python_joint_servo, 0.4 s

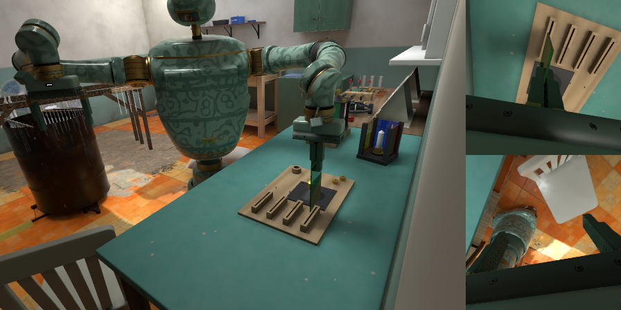R joints 119 77 -91 112 152 -134 87, 404 -396 292, 0 0 -100, 0 -100 0, 110. L joints 107 30 -107 68 129 -97 22, 612 238 171, 3 2 -100, -68 -73 -4, 2. Torso joints 304. Base. Camera 1161 -57 477, -90 14 -41, 17 98 -6
right.servo_j([2.073, 1.342, -1.580, 1.962, 2.650, -2.344, 1.521])
right.gripper.move(0.110)
left.servo_j([1.868, 0.532, -1.864, 1.181, 2.250, -1.689, 0.379])
left.gripper.move(0.002)
torso.move(0.304)
base.move(0.000, 0.000, 0.000)

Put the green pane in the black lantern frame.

left.servo_j([1.997, 0.809, -1.920, 1.463, 2.285, -1.739, 0.636])
left.gripper.move(0.000)
